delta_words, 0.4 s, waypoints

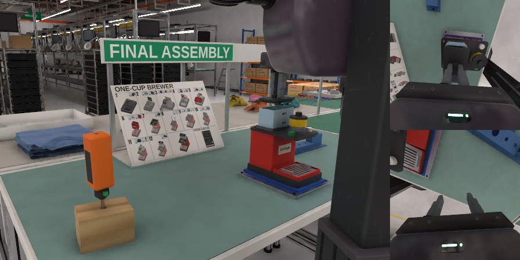R 477 178 998, 0 100 0, 38 0 92, 58. L 248 111 953, 0 100 0, 61 0 -79, 13. Base. Camera 374, 0 23 97, 100 -1 0

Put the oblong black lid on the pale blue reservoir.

R left 1 away 1 L right 2 down 9 near 2 tipaway 0 close 13
